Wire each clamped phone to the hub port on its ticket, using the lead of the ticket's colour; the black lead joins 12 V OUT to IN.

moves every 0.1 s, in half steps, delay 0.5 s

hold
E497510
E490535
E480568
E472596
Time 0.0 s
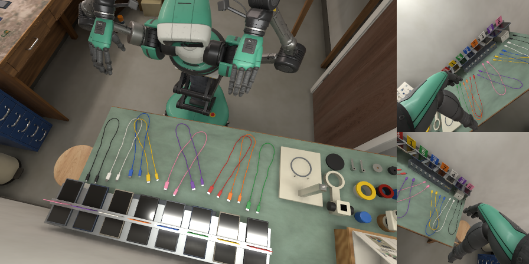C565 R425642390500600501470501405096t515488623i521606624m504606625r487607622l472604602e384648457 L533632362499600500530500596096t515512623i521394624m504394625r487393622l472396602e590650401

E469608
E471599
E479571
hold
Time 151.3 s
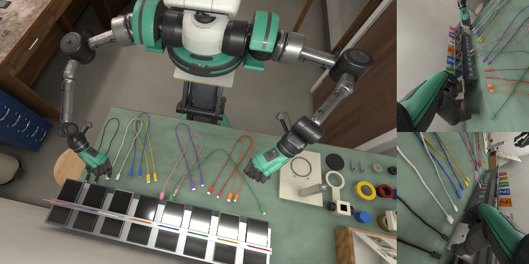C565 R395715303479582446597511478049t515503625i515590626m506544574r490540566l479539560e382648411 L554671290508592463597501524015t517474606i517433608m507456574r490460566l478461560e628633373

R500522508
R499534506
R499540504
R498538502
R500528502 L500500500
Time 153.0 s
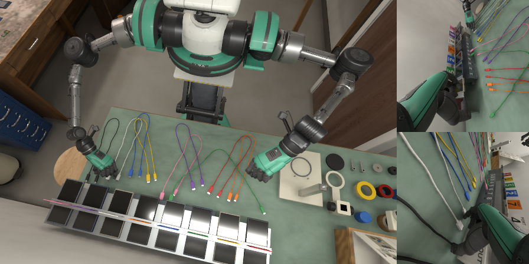C565 R398725304480581446597510478048t515503625i514588626m506544574r490540566l479539560e383652410 L555671290509592463597501524015t517474606i517433608m507456574r490460566l478461560e629633374

R501504496498500492500t500504495i500492487
R499504494497500488500t500510489i501488484
R498504492497500488500t502514484i501489488e504506489
R500504492497502488500t501511486i501490494
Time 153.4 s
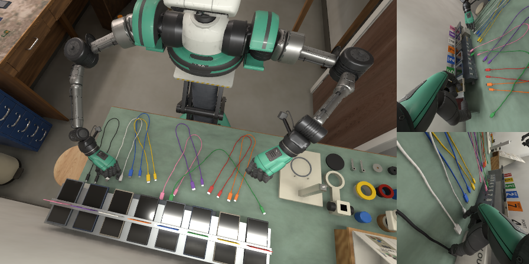C565 R400725303480581446597510478049t515503625i515590625m506544574r490540566l479539560e383653410 L555671290509592463597501524015t517474606i517433608m507456574r490460566l478461560e629633374

R501500494498502490500t501510492i501490499
R500500498499500494500t501510497i501495499
Rt500505499i500496500
Ri500498500
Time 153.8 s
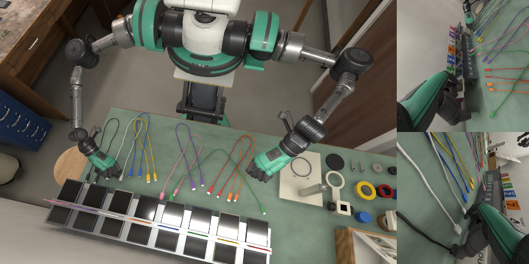C565 R400726303483582445597505478040t515507620i515581613m506544574r490540566l479539560e384654409 L555671290509592463597501524015t517474606i517433608m507456574r490460566l478461560e629633374

hold
Rt500502500
Rt500501500i500497499r500500499
Rt501508498i502491496m500500498r500500497l500500498
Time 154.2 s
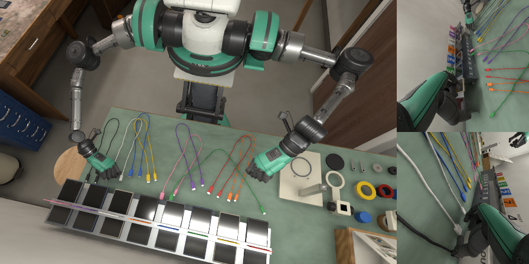C565 R400727301489582444597498477021t517521607i517569608m506544574r490540566l479539560e384655408 L555671290509592463597501524015t517474606i517433608m507456574r490460566l478461560e629633374

R500500500t500501500i500499500m500500501r500500499l501500500
R500506500t501500501i500503501m500500501r500500501
R500512500t500498501i499505502l500500501
R500516500
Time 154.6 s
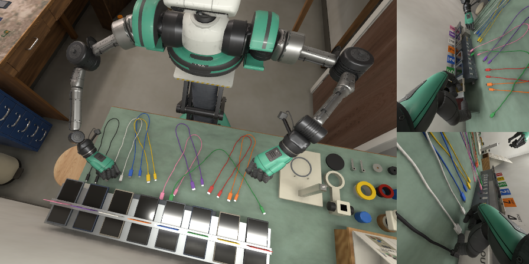C565 R400727301489582444597498477017t516524606i517568608m506544574r490540566l479539560e384655408 L555671290509592463597500524015t517474606i517433608m507456574r490460566l478461560e629633374

R500520502
R500518502
R500514502502500500500
R500516502
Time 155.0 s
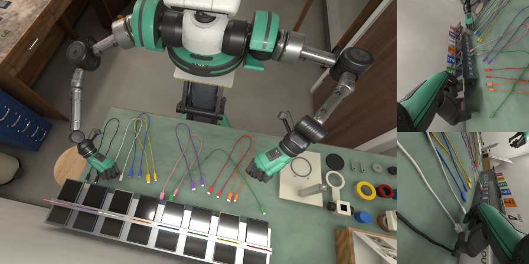C565 R400727301489582444597498477014t517527606i518566607m506544574r490540566l479539560e384655408 L555671290509592463597501524015t517474606i517433608m507456574r490460566l478461560e629633374

Rt501500501i500501501
R500514502
Rt502499502
hold
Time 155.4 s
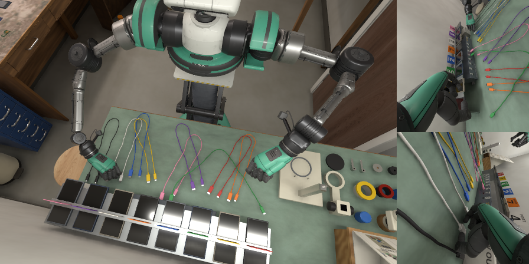C565 R400730301489582443597498477014t516527606i517567607m506544574r490540566l478539560e385657407 L555671290509592463597501524015t517474606i517433608m507456574r490460566l478461560e629633374

hold
R500510502t502504501i500496501
R500508502
R500508500i500496501
Rt501503500i500495500
Ri501495500
Ri501495500
Rt501502500i501495500
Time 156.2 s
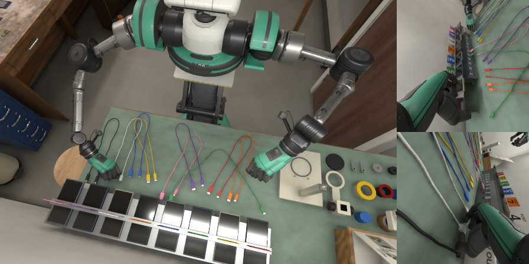C565 R400730301489582444597498477014t516527606i517567607m506544574r490540566l478539560e385657407 L555671290509592463597501524015t517474606i517433608m507456574r490460566l478461560e629633374

Rt501502501
Rt501500500i500500501
Rt501502498i500496498m500500499r500500499l501500499
Rt501507496i501492496m500500497r500500497l501500497
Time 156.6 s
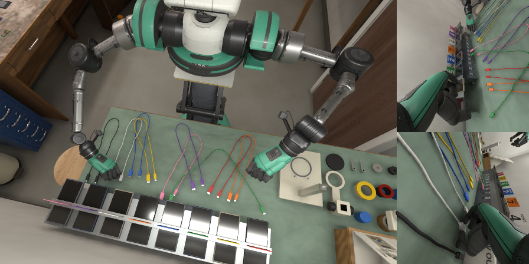C565 R401730301489582444597498477007t517531606i518563607m506543574r490540566l478539560e385657407 L555671290509592463597501524015t517474606i517433608m507456574r490460566l478461560e629633374

Rt502510496i502489495
Rm500500497r500500497l501500497
Rt501510496i502489495m500500497r500500497l501500497
R498498502m500500497r500500497
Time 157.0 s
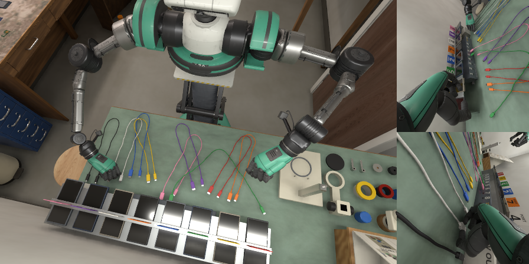C565 R401730301489582444597497477005t517533606i518561608m506544574r490540566l478539560e385657407 L555671290509592463597501524015t517474606i517433608m507456574r490460566l478461560e629633374

R499484504m500500497r500500497l500500498
R503464503i502489494m500500497r500500497l500500498
R507446505t501507497i502492496m500500497l500500498
R519430510t500504499i501495498m500500497r500501498l500501498
R530420516m500500497
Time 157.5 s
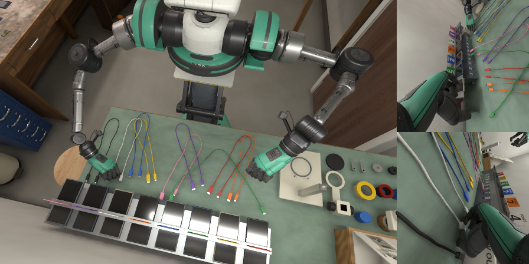C565 R401730301489582444597497477004t517533605i518561607m506544570r490540562l479539556e385657407 L555671290509592463597501524015t517474606i517433608m507456574r490460566l478461560e629633374

R550416524500502500500m500501498r499501499l500501499
R570418530502502502500i501494497m500501498r499501499l500501499
R592432527502502502500i501495497m500501499
R610448517502504500500r500501499l500501499e497480497
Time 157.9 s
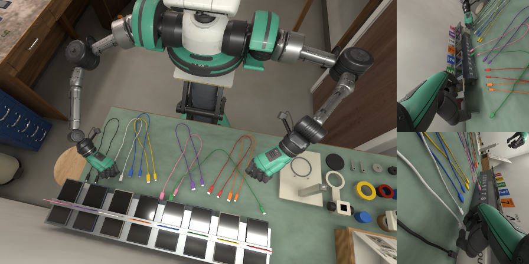C565 R401723302489582444597498477004t518533606i518560607m506544566r491540559l479539553e384654409 L555671290509592463597500524015t517474606i517433608m507456574r490460566l478461560e629633374

R621464502r500501499
R625478493502502500500r500502499
R628492484504504499500
R626498478
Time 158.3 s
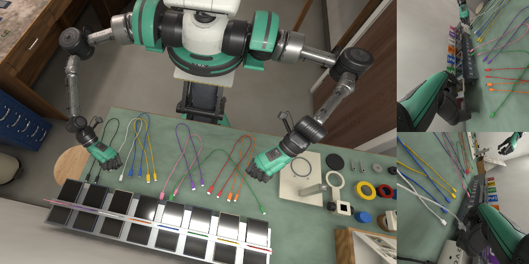C565 R411706306488582445597499476004t517533606i518560608m506544563r490541557l479541552e380645416 L555671290509592463597500524015t517474606i517433608m507456574r490460566l478461560e629633374

R625506472502504500500
R622514467500504500500t501506497i501494497e545534408
R611526457500504500500t501507497i501493497
R599538447t501508496i501492496
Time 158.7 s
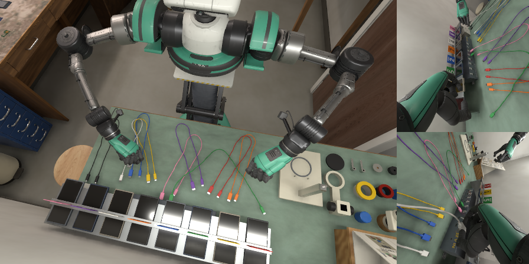C565 R437697308486583446597499474005t517533606i518560608m506545563r490542556l478542551e381644411 L555671290509592463597500524015t517474606i517433608m507456574r490460566l478461560e629633374

R575552442t501509495i502491495
R552558439500502498500t501511495i502490495
R531558444t501511494i502489494
R516556451500500500500t501512494i502488494
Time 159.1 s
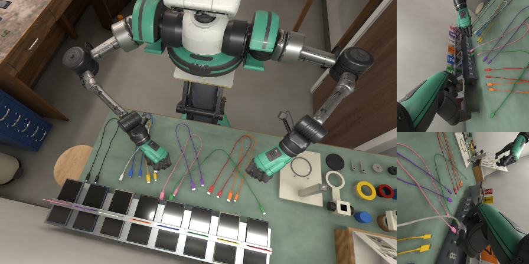C565 R464699303485584448596500472005t517533606i518560607m506545563r490543556l478542551e389652392 L555671290509592463597500524015t517474606i517433608m507456574r490460566l478461560e629633374

R505550460
R499542467
R497530476
R497520484t501508496i500492495
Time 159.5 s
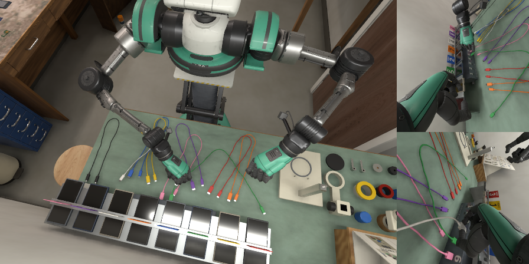C565 R481709291484584448596500470005t517533606i519560608m506545563r490543556l478542551e403660377 L555671290509592463597500524015t517474606i517433608m507456574r490460566l478461560e629633374

R496510493t500505498i499495497
Rt501505498
hold
Ri501494497
